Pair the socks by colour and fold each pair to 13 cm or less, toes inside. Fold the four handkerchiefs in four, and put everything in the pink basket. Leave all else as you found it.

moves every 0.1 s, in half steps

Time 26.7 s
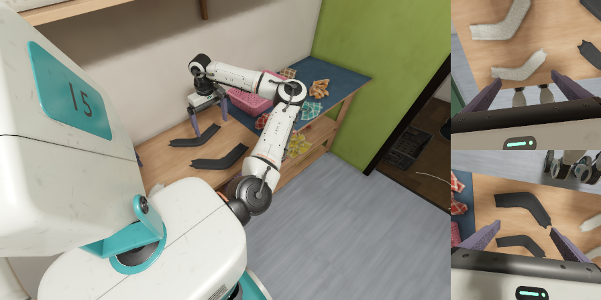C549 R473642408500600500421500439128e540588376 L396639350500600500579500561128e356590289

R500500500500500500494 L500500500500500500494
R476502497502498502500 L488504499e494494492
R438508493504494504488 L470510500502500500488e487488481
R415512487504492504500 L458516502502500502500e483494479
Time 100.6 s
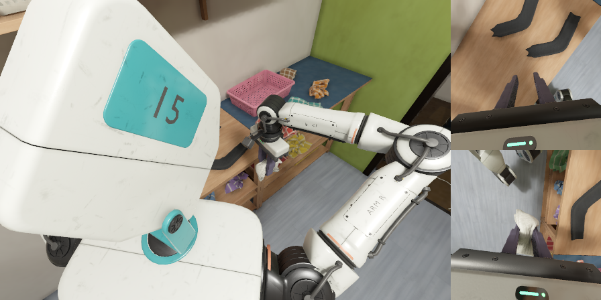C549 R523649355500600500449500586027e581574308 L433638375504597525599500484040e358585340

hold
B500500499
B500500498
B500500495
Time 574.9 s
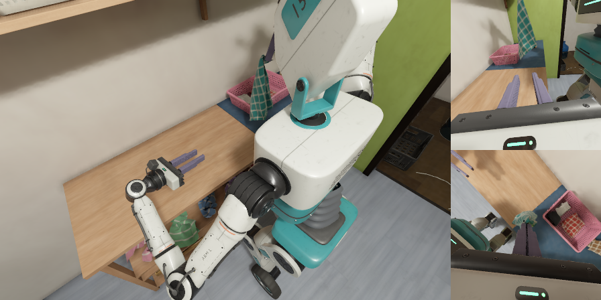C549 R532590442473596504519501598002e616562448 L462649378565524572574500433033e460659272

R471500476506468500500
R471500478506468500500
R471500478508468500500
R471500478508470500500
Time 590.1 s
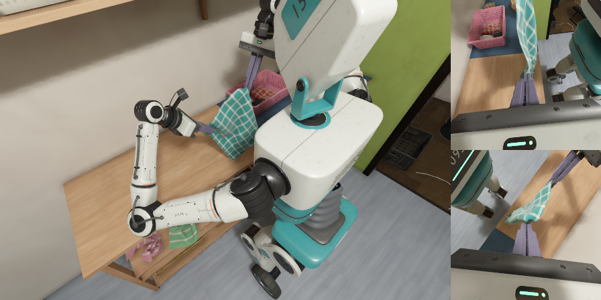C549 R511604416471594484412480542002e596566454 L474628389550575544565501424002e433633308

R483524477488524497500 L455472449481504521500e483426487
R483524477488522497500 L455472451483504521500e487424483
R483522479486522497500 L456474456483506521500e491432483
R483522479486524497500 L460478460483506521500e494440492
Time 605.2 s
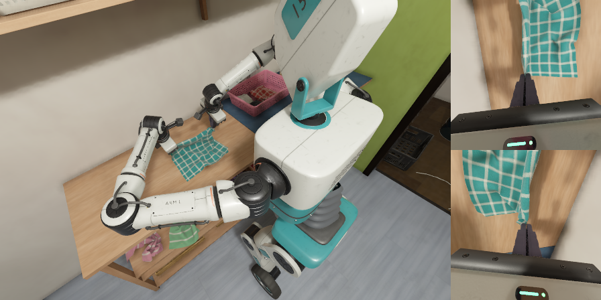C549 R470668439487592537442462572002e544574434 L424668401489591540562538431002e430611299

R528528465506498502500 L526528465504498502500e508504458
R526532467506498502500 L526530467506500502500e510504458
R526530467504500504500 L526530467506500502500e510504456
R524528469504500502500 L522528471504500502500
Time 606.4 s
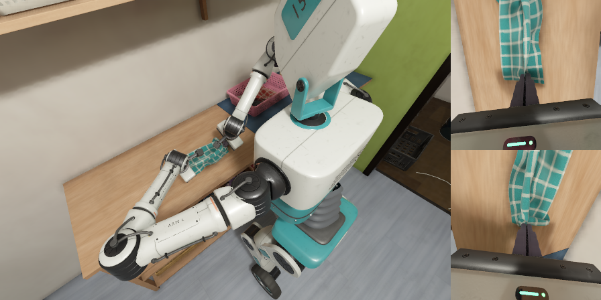C549 R484684421480587545444452568002e539578431 L438684383483586548560548436002e436614278

R515520483e490530507 L511518485504498502500
Re494520506 L507512490
R502504498502500500500 L502504496500500502500
hold
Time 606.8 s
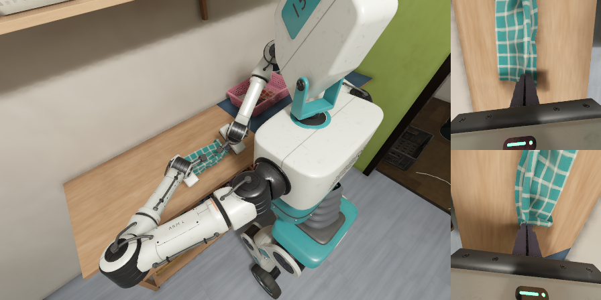C549 R486687419479586547444450567002e538582432 L439687381481585549560550437002e437615276

L500500500
hold
R500500502500500500510 L500498500500500500510
R500500502500500500506 L500500500500500500506
R500502500500500500510 L500502500500500500510
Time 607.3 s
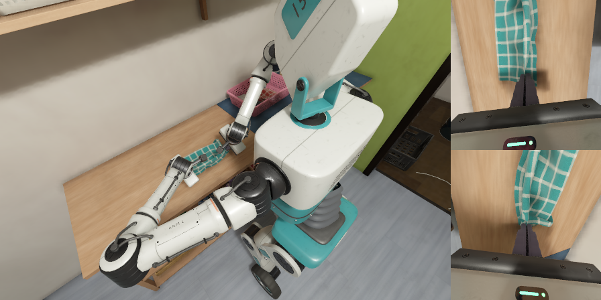C549 R486687419479586547444450566002e538582432 L439687381481585549560549437005e437615276

L500504500
R500502498
hold
hold
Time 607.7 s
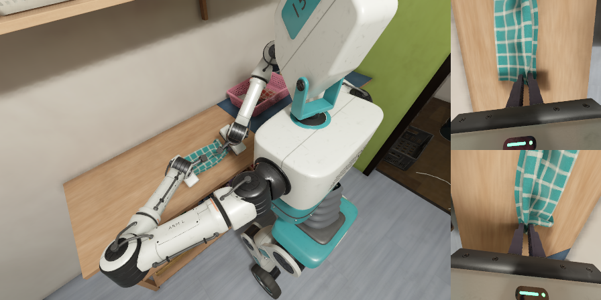C549 R486688419479586547444450566012e537582432 L439688381481585549560549437012e437615276

hold
R500500500500500500506 L500500500500500500506
hold
R502500500 L502500498
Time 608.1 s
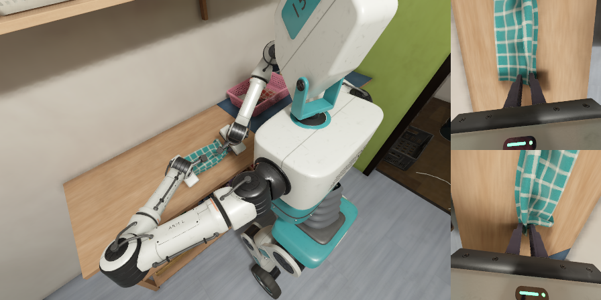C549 R486688419479586547444450566018e537582432 L439688381481585549560549437018e437615276

R504496496 L504496494
R504490492 L504492492
R507486490 L507484490
R511482489 L509480488
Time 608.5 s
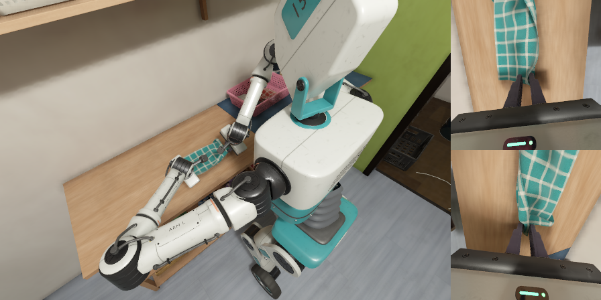C549 R487686417479586547444450566018e538581431 L440686380481585549560549437018e438614275

R509478490 L509478488
R506476492498500500503 L506476492500500498503
R506476498490500503500 L504476498496496494500
R508476504481502509506 L504476502495494490506
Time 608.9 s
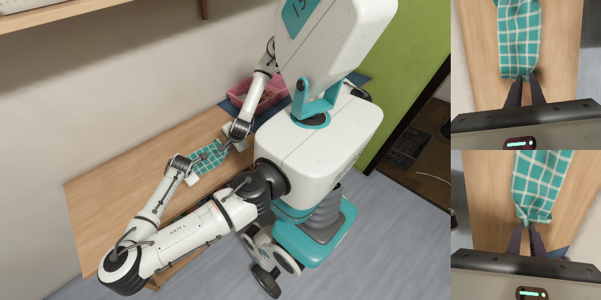C549 R489681416478587544445451568018e541578434 L442681378482586548562548437018e439613273

R513474513477504513500 L506474508493492490500
R519474515475504513503 L507474510493492490503
R525472519475502511500 L507472514493492488500
R529470524475502511503 L507470516493492488503
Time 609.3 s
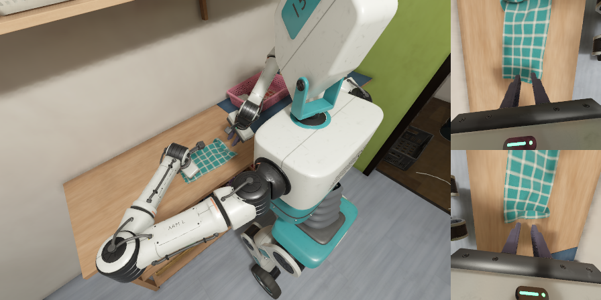C549 R493675419470591529451460577027e557575447 L443675380487590542569538439027e436612278

R531468528475502513500 L507468518493492488500
R531470528477502511500 L507470520493492490500
R521482517488502505500 L503482514
R506494504496502502500
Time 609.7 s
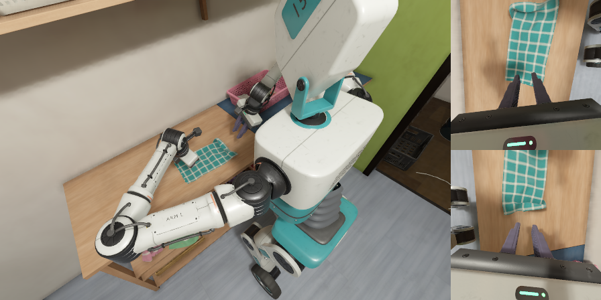C549 R499669424463592515455468583030e576576457 L445669384492592537575531441030e433610286

L498500498500500498500
hold
hold
R507498512490502503503 L511498521498500500500
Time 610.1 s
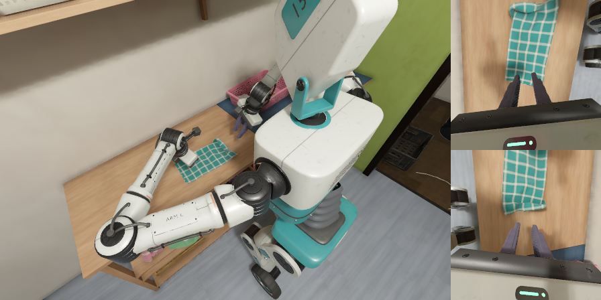C549 R499669424463592515455469584030e576576457 L445669384492593537575530441030e433610285

R515496525480504507505 L520494539494500498503
R518496529475504509500 L527494550494502498500
R517494527475506511507 L527496550494502498505
R513494523475506509500 L523498547494500498500
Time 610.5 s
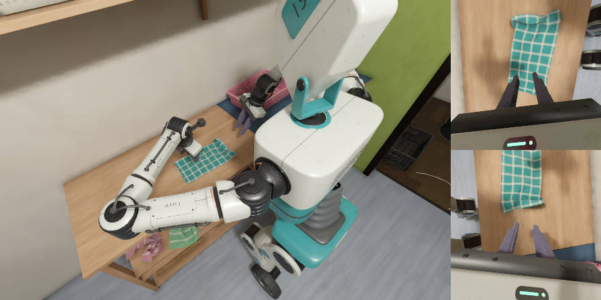C549 R502667430458591501460480590037e593582463 L450668393494594533575526439035e430610300

R513494525475504509503e568528510 L525498549494500496500
R511494525475504509500 L527500552494502496500
R509494523475506509503 L529500552494502498500
R505494522473506511500 L531500556494500498500
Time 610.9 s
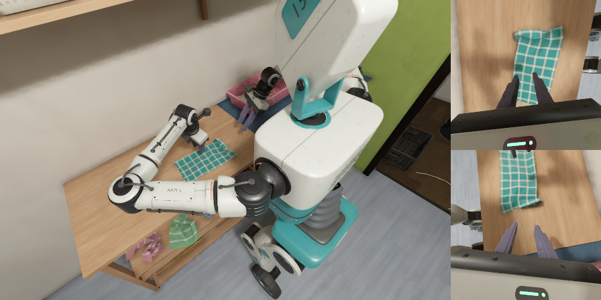C549 R504666435452586486464495593043e607589465 L456668405497596528575521437035e429609316

R505494524471506510504 L531502560496498496500
R505494524471506510500 L535506564496498496500
R503494524471506510504e524522497 L535510564494498496500e520492579
R503494524469506512500e534536496 L535512562494500498500
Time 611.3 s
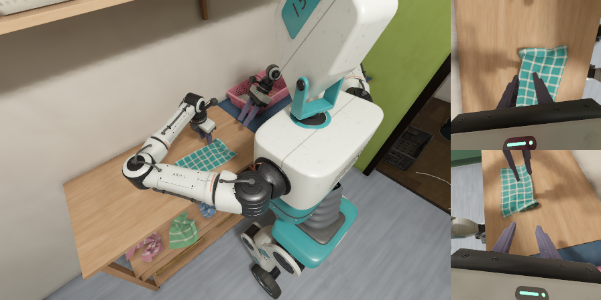C549 R505665440444577470468514594051e616597464 L463669418500597524576515437035e433609334

R501494522469506512503e530550498 L533514560496500498500
R503496514469506510500 L529516552496498496500
R499496510473506511500 L522516541496498496500
R500500504484504507500 L516522531
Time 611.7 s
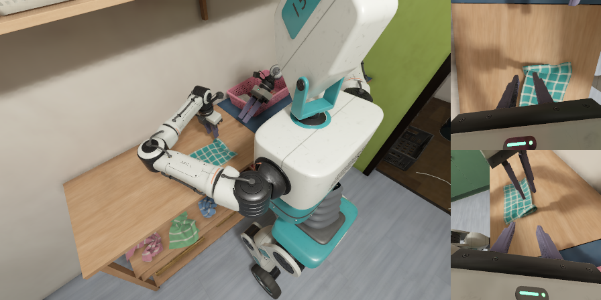C549 R506664444436564457471532590054e622606464 L470672430502598520577511437035e439610347

L513526525500500500500
L509532519
L507534512
R500500500 L504522506
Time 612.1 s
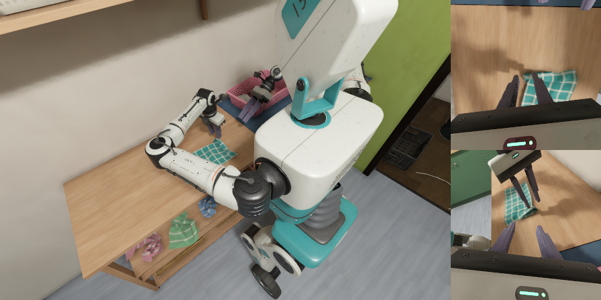C549 R506664444435562456471534590054e622607464 L472679434502598519577510437035e441613352

L500508502
hold
hold
L502512500
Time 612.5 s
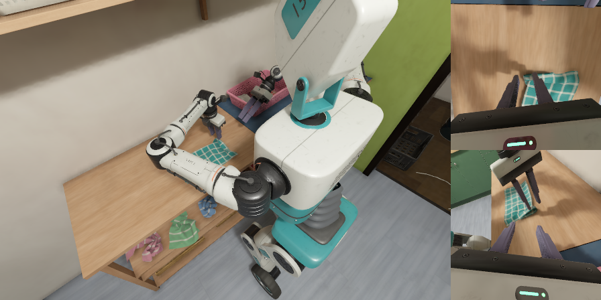C549 R506664444435562456471534590054e622607464 L472680434502598520577511437035e441614352

L502526500
L502530500
L502524500e500504500
L502522500
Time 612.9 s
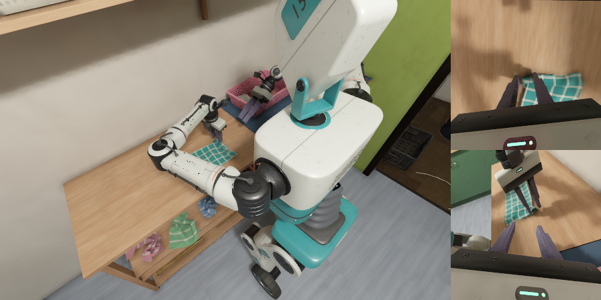C549 R506664444435562456471533590054e622607464 L473686434502598520577511437035e442616352

L500520500
L498516500
L500512500
L500506500
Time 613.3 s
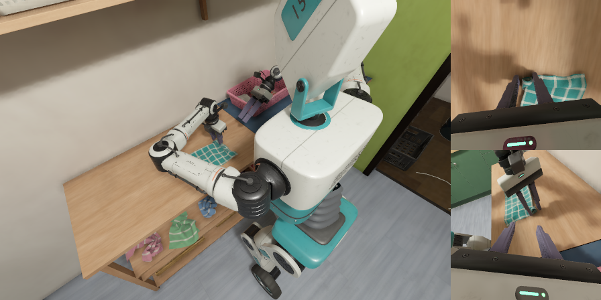C549 R506664444435562456471533590054e623607464 L473689434502598520577511437035e442618352

hold
L500502500500500500495
hold
hold
hold
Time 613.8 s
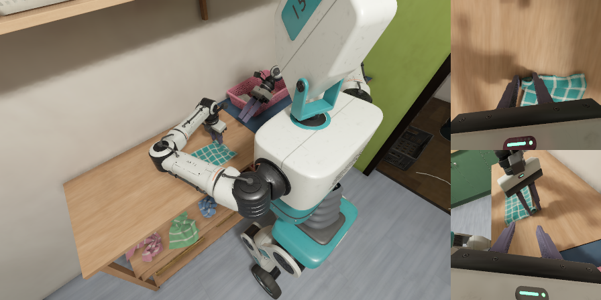C549 R506664444435562456471533590054e623607464 L473690434502598520577511437030e442618352

hold
hold
L500500500500500500492
hold
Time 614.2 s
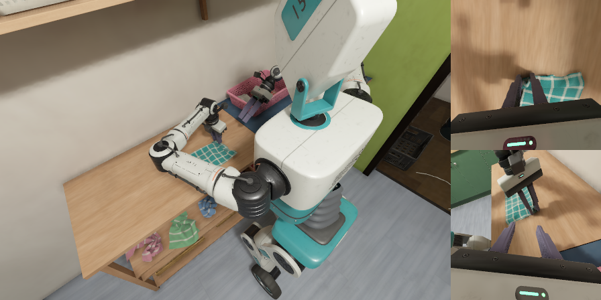C549 R506664444435562456471534590054e623607464 L473690434503598519577510437022e442618352

hold
L500500500500500500503
L500500500500500500495
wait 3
L498500500500500500494
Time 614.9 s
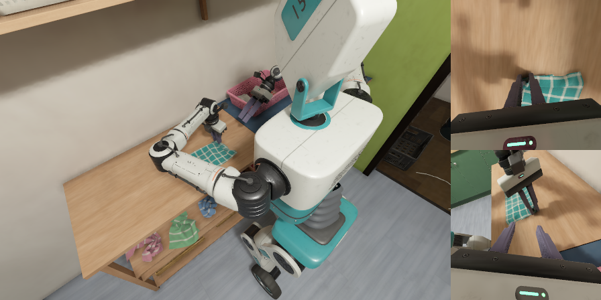C549 R506664444435562456471533590054e623607464 L473690434502598519577510437011e442618352

hold
hold
hold
L500500500500500500495
L500500500500500500495
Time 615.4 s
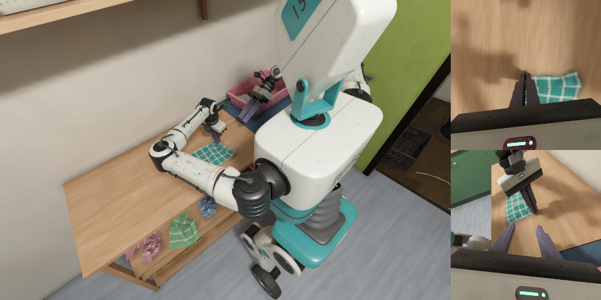C549 R506664444435562456471533590054e623607464 L472689434502598520577511437003e442618352

L502502500
hold
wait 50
L502496502502500498500
L504488504504500496500
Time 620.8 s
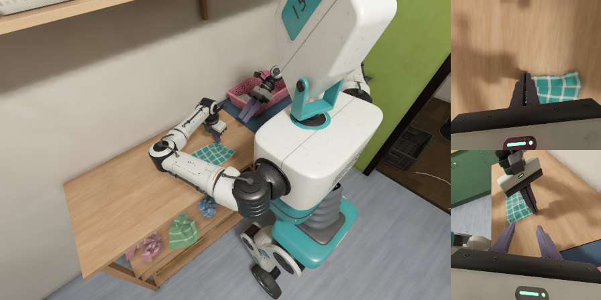C549 R506664444435562456471534590054e623607464 L473689434503598520577511437003e442618352

L504482504504500494500
L504480506504500494500
L506480506504500496500
L508478506502500496500
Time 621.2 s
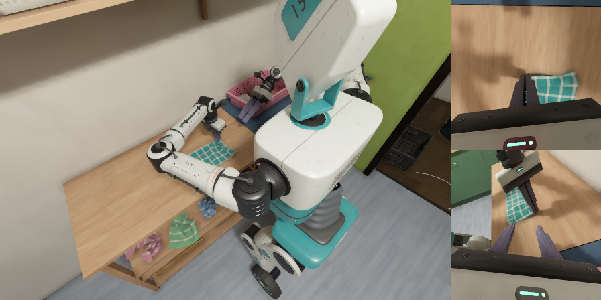C549 R506664444435562456471534590054e623607464 L474685435506597523578510438003e441617350

L508474508504498492500
L508472508507494488500
L508472508507494488500
L511470511505494488500
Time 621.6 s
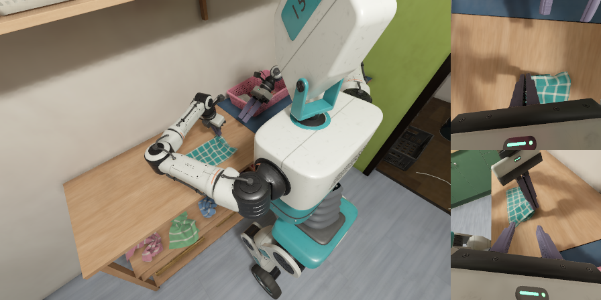C549 R506664444435562456471533590054e623607464 L475679437513595527580507440003e440617349

L513466511505494490500
L511462513507494490500
L513460513507494488500
L513462513507494488500
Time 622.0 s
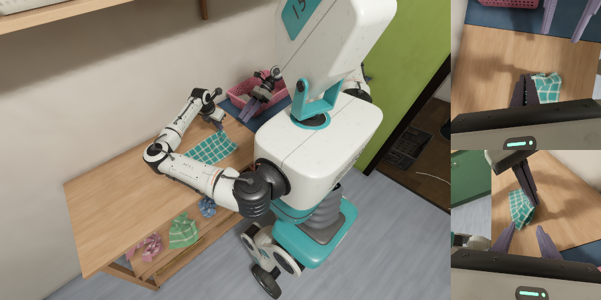C549 R506664444435562456471534590054e623607464 L478671440519593532583502444003e439615348

L508476508
Le500492500
L500500500
hold
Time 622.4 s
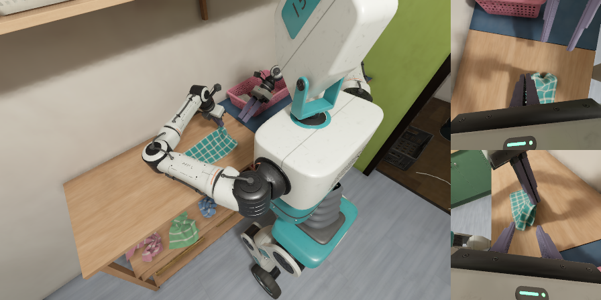C549 R506664444435562456471533590054e622607464 L479668441521592534584501446003e439614348

hold
hold
hold
R488504495496498500500 L498496496
R478508491492498500500 L496492492
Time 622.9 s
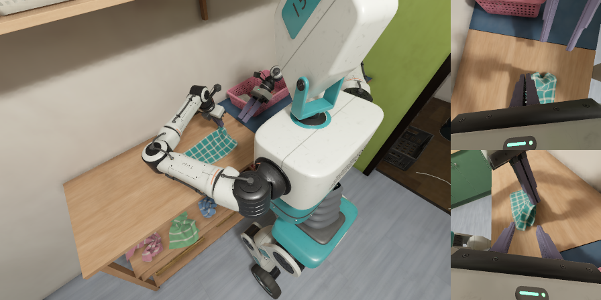C549 R505664444435561455470534589054e621607464 L479668440521592534584501446003e439614348

R471512486492498500500 L495488490502500498500
R465514486492496500497 L495486488502502498500
R461516484492496500500 L495486486
R461516484492498500500 L493486488502502500500
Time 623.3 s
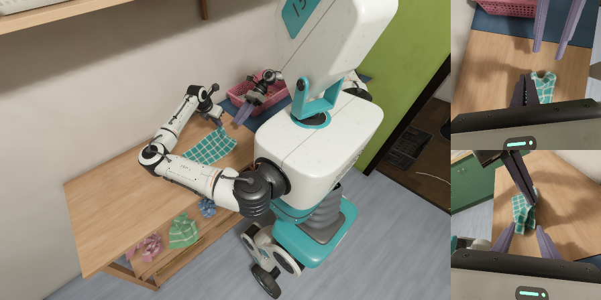C549 R497667440437559449468540586051e612610466 L478665438522591535584501445003e437613345

R463516484492498500500 L495484488502502498500
R465514484492496502500 L495486486
R469512488492496502500 L495488488500502500500
R476510491492498500500 L496492492502502500500
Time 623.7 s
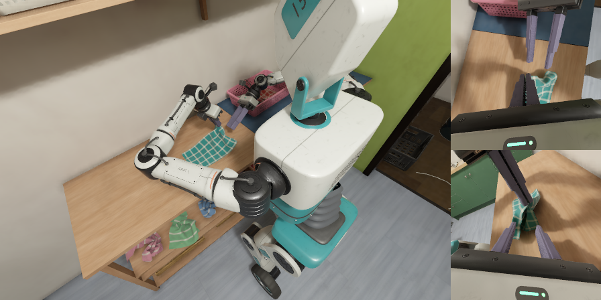C549 R489670437438555444466546582051e603614468 L477662435523591535583501444003e436613342

R486506493 L498496496
hold
hold
L500500500
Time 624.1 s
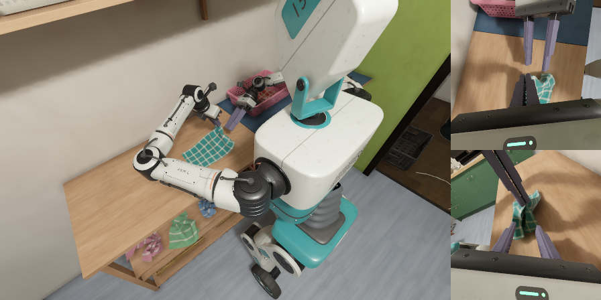C549 R488671436439554442466547581051e601615468 L476661435523590536583501444003e435613341

hold
hold
hold
hold
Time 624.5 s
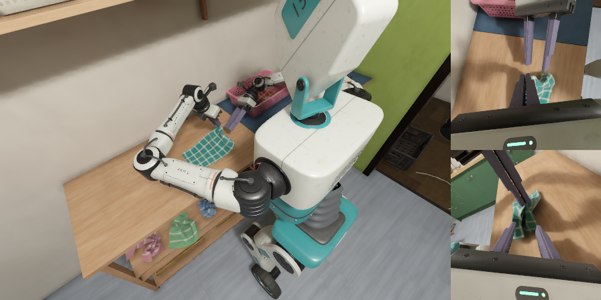C549 R488671436439554443466547581051e601615468 L476661435523590536583501444003e435613341

hold
hold
hold
hold
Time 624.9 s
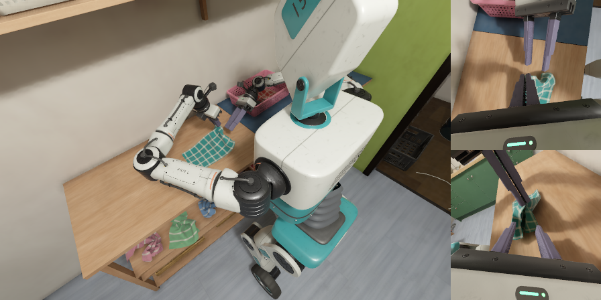C549 R488671436439554443466547581051e601615468 L476661435523590536583501444003e435613341

hold
hold
L500496498502512504500
L502492496506524508500
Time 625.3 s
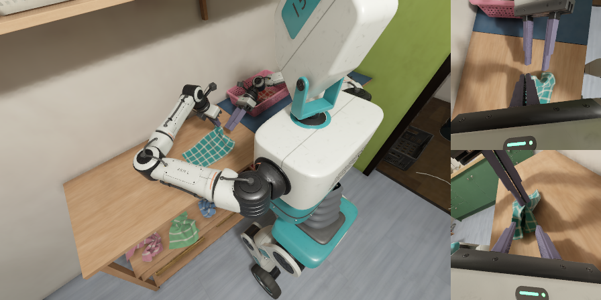C549 R488671436439554443466547581051e601615468 L476661434523590536581503441003e435613341

L504488494507528510500
L502488494507528512500
L502486494507528512500
L504486492507526510500
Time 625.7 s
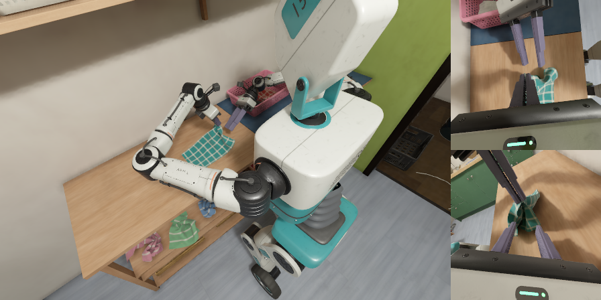C549 R488671436439554443466547581051e601615468 L477658433523590536565513425003e435612340

L504486492507526510500e496486494
L502486494505528510500
L502486494505528510500
L504486494507526510500
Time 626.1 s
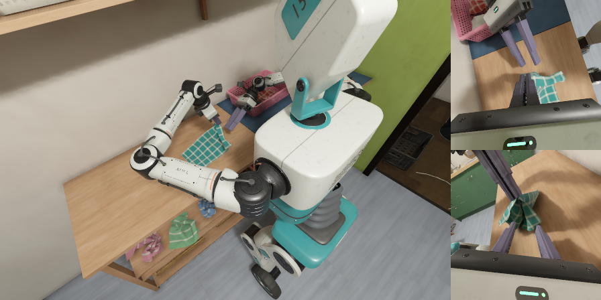C549 R488671436439554443466547581051e601615468 L478655432524590535547521414003e435610339

L502488494507526510500
L502492496505526510500
L500496498504516506500
L500498500
